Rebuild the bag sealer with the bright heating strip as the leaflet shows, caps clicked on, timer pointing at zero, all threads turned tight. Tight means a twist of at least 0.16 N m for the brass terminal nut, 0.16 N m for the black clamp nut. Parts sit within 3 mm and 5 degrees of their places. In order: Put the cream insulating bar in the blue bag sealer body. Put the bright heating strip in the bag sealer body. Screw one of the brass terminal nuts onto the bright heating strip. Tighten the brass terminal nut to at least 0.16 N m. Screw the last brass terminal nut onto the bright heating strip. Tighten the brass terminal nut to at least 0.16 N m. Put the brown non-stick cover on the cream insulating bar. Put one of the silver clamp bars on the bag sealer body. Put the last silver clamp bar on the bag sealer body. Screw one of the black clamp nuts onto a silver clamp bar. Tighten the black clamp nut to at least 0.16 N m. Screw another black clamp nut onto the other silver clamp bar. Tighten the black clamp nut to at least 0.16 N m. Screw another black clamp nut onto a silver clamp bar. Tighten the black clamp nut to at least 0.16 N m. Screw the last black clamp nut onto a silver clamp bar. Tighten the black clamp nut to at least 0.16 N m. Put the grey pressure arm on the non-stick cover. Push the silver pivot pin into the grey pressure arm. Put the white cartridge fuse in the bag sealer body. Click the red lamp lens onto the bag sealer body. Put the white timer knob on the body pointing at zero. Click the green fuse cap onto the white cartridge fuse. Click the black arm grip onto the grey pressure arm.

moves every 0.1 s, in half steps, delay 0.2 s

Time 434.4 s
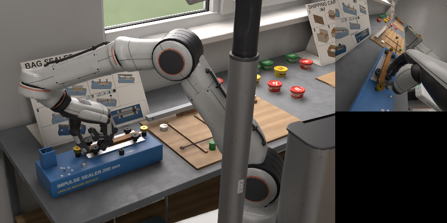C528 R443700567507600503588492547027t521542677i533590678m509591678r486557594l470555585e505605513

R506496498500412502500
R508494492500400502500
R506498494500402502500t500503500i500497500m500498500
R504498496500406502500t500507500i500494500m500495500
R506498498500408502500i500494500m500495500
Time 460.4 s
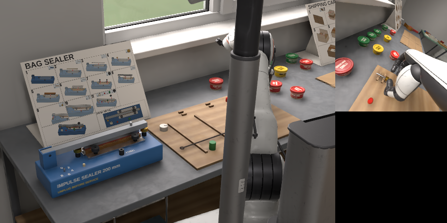C528 R581714696494599513584498554015t524541655i525592656m509562605r486557594l469556584e557622566

hold
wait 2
R498498496
hold
R498496498
hold
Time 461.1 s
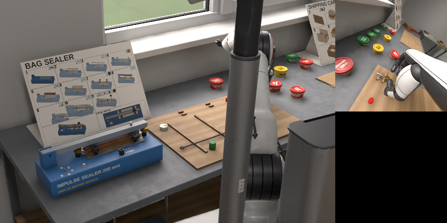C528 R581714695494599513584497554015t524541655i525592656m509562605r486557594l469556584e557621566

hold
R500510496
R500522496502500500500
R500524498
R500520498
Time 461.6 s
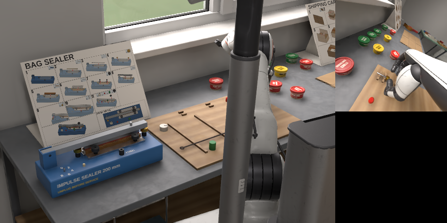C528 R581716695495599514584497554015t524541655i525592656m509562605r486557594l469556584e557622566

R500520496
R500518496
R498508498
hold
hold
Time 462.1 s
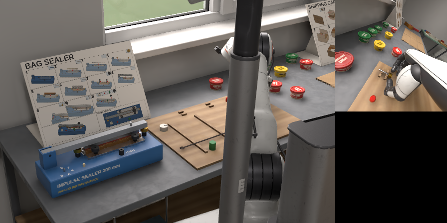C528 R581722695494599514584497554015t524541655i525592656m509562605r486557594l469556584e557623567

Rt500504500i500497500
Rt500507500i500495500
Rt500506500
Ri501495500
Ri501495500
